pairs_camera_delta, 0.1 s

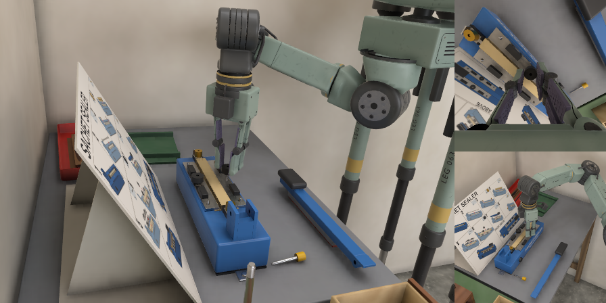R 2 18 795, -7 92 40, 90 22 -36, 22. Base. Camera 1201, 7 -91 -40

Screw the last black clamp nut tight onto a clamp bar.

position x=-1 y=+4 z=+3 grip=-5
